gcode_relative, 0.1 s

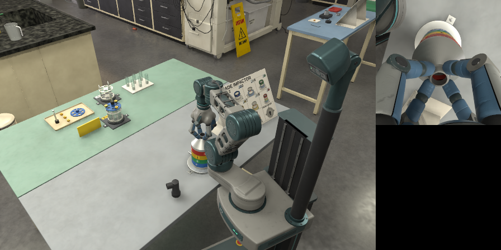R 112 -316 191, 1 -2 -100, 2 -100 2, 24, tips 0 -20 155, 22 0 156, 0 23 157, -21 0 156. Base. Camera 605 634 1063, -32 -73 -61, -91 42 -2

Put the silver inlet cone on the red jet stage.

G91 G1 X0.0 Y0.0 Z1.5 A0.0 B0.0 C0.0 S10.5
M100 (thumb) 0.0 -10.0 5.0
M100 (index) 17.0 0.5 10.5
M100 (middle) -1.0 17.5 11.0
M100 (ring) -14.5 0.5 8.5
